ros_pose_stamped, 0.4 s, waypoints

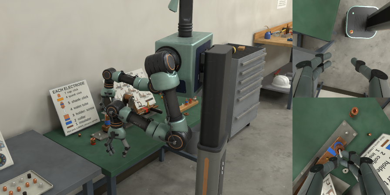R 615 -172 164, 10 8 -99, 86 49 13, 0, tips 0 -6 146, 12 8 147, -12 4 146. L 294 230 147, 0 0 -100, -100 1 0, 48, tips 0 33 145, 12 -32 146, -12 -32 146. Base. Camera -408 1339 940, 41 -84 -36, -90 -44 -1
right_pose: {position: {x: 0.6154, y: -0.1722, z: 0.1637}, orientation: {x: 0.501, y: 0.863, z: 0.059, w: 0.024}}
right_gripper: {position: 0.0000}
right_thumb: {thumb_x: 0.0000, thumb_y: -0.0058, thumb_z: 0.1456}
right_index: {index_x: 0.0115, index_y: 0.0081, index_z: 0.1468}
right_middle: {middle_x: -0.0115, middle_y: 0.0043, middle_z: 0.1458}
left_pose: {position: {x: 0.2936, y: 0.2302, z: 0.1468}, orientation: {x: 0.703, y: -0.711, z: -0.001, w: 0.002}}
left_gripper: {position: 0.0482}
left_thumb: {thumb_x: 0.0000, thumb_y: 0.0330, thumb_z: 0.1454}
left_index: {index_x: 0.0115, index_y: -0.0321, index_z: 0.1464}
left_middle: {middle_x: -0.0115, middle_y: -0.0324, middle_z: 0.1464}
base: {forward: 0.0000, left: 0.0000, turn_left: 0.000}

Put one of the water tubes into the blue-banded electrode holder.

right_pose: {position: {x: 0.6155, y: -0.1720, z: 0.1546}, orientation: {x: 0.501, y: 0.863, z: 0.059, w: 0.024}}
right_thumb: {thumb_x: 0.0000, thumb_y: -0.0020, thumb_z: 0.1440}
right_index: {index_x: 0.0115, index_y: 0.0028, index_z: 0.1448}
right_middle: {middle_x: -0.0115, middle_y: 0.0030, middle_z: 0.1454}
left_pose: {position: {x: 0.2933, y: 0.2302, z: 0.1469}, orientation: {x: 0.703, y: -0.711, z: -0.001, w: 0.002}}
left_gripper: {position: 0.0480}
left_thumb: {thumb_x: 0.0000, thumb_y: 0.0327, thumb_z: 0.1453}
left_index: {index_x: 0.0115, index_y: -0.0316, index_z: 0.1463}
left_middle: {middle_x: -0.0115, middle_y: -0.0320, middle_z: 0.1463}
base: {forward: 0.0000, left: -0.0001, turn_left: 0.000}
